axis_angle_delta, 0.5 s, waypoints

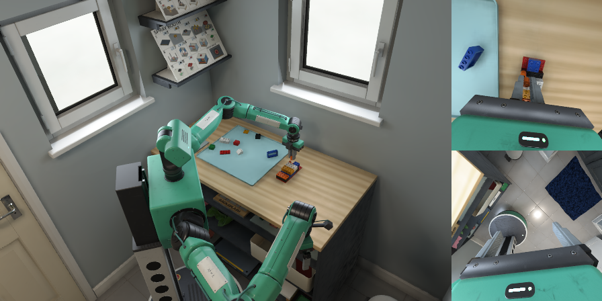R 447 -367 271, 0 0 -100, 0 -100 0, 110. L 689 362 84, -1 0 -100, 58 -82 -1, 14. Base. Camera 123 -1094 1374, 11 78 -62, 98 -20 -8

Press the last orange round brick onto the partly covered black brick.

right position: 0.0 0.0 0.0
left position: 2.1 -3.4 -1.1; rotation: -0.53 -0.85 0.03 0.2; gripper: 0.0
base: 0.0 0.0 0.0
